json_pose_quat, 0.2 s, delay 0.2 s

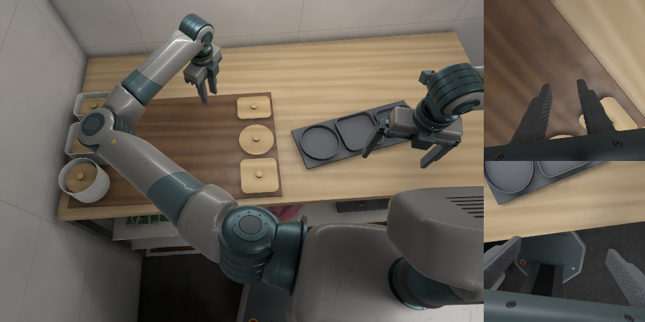R 382 -59 224, 0 0 -100, 0 -100 0, 128. L 565 483 98, 0 1 -100, 95 -30 0, 39. Base. Camera -28 209 922, 42 13 -90, 22 -97 -4
{"right": {"position": [0.382, -0.059, 0.224], "rotation": [0.001, 1.000, 0.000, -0.001], "gripper": 0.128}, "left": {"position": [0.565, 0.483, 0.098], "rotation": [0.003, -0.807, -0.591, -0.002], "gripper": 0.039}, "base": [0.000, 0.000, 0.000]}

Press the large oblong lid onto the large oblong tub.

{"left": {"position": [0.595, 0.372, 0.068], "rotation": [0.000, -0.877, -0.480, -0.001]}}
